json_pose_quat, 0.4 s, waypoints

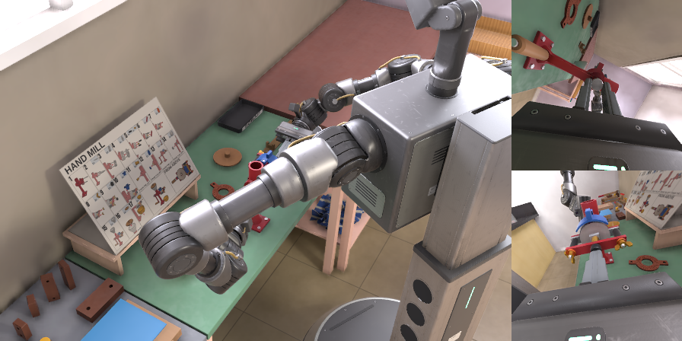R 446 137 823, -45 88 -18, 89 45 0, 0. L 340 330 831, 74 -67 -10, 23 10 97, 20. Base. Camera -634 892 1908, 64 -40 -65, -53 -85 0
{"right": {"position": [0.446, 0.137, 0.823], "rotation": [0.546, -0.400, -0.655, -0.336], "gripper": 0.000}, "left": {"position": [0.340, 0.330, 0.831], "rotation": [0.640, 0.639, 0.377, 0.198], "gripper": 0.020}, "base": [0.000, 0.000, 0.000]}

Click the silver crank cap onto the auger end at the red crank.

{"right": {"position": [0.440, 0.148, 0.823], "rotation": [0.547, -0.398, -0.656, -0.335]}, "left": {"position": [0.345, 0.322, 0.831], "rotation": [0.646, 0.638, 0.373, 0.192], "gripper": 0.009}}
